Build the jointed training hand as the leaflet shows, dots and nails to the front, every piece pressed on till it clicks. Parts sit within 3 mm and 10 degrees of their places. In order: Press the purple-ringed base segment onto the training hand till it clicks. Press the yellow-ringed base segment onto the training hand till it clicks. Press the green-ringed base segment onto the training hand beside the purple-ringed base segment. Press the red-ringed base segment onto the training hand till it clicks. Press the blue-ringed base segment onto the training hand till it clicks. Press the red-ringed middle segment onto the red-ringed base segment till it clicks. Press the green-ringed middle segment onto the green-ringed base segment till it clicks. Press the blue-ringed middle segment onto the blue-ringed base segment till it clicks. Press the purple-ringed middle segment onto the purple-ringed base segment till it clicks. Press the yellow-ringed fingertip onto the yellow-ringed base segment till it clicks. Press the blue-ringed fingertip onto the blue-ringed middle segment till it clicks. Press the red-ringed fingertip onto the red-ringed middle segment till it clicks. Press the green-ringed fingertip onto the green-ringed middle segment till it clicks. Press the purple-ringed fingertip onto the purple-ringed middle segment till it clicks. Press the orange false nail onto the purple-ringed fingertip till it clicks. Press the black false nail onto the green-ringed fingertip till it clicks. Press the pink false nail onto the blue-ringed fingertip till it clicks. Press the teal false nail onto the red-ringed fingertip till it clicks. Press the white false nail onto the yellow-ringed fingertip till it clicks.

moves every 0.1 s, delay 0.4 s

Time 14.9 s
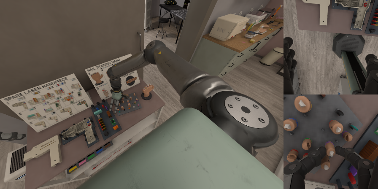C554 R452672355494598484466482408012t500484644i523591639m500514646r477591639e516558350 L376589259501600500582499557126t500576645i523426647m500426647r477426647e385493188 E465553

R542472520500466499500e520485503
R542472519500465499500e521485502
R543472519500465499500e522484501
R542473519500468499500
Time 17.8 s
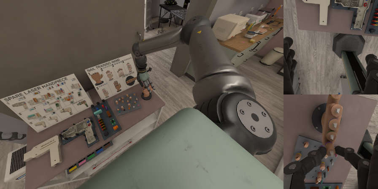C554 R504647380510599491575487436012t500484645i523585642m500514646r477585642e552538354 L376589259501600500582499557126t500576645i523426647m500426647r477426647e384493188 E465553

R501503499t500521490m500470484
R501506499i500503498m500470483r500503498
R501507499
R502508499
R502508499
R502508499
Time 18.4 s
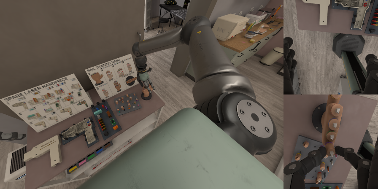C554 R504647380510599491575487436011t500485644i523588641m500513646r477588641e552538354 L376589259501600500582499557126t500576645i523426647m500426647r477426647e384493188 E465553

hold
hold
R502501500t500510496i500501499m500483493r500501499
R502502499t500499500i500501500m500499500r500501500
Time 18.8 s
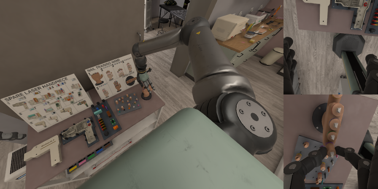C553 R503648381510599492575487436010t500486643i523587641m500514645r477587641e552539355 L376590260501600500582499557126t500576645i523426647m500426647r477426647e384493189 E465553

R502502499m500501500
R502500499t500499500i500501499r500501499
Rt500499500
Rt500499500i500499501m500500499r500499501
Ri500498502r500498502
